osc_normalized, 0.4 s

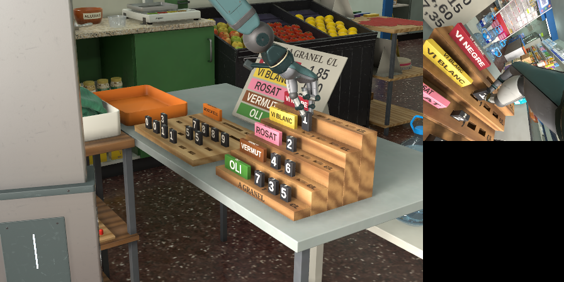R 62 -680 975, -22 -14 -97, 29 -95 7, 2, tips 15 34 125, 16 56 126, 6 45 64. Base. Camera -1323 -152 1398, 93 -18 -33, -20 -98 -1

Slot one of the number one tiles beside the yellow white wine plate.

[0.009, 0.000, -0.014, -0.006, 0.043, 0.040, 1.00, 0.000, 0.000, 0.000, 0.000, 0.000, 0.000, 0.000, 0.000, 0.000, 0.000, 0.000, 0.000]
